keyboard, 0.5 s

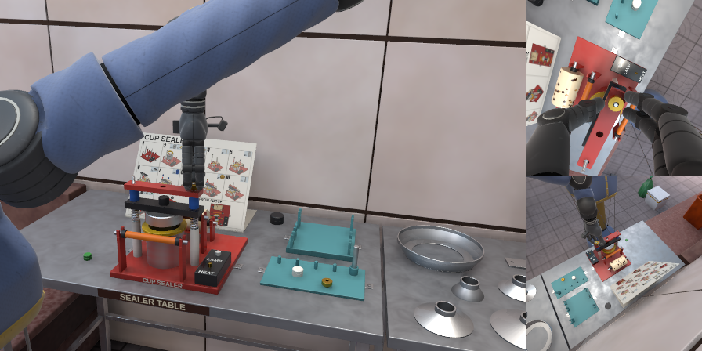R -164 394 1118, 0 100 -1, 14 -1 -99, 30, tips 0 -27 176, 15 25 178, -15 26 178. Base. Camera 659, 1 32 95, 100 -4 0

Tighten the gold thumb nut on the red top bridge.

> a2 r1 s1 q51
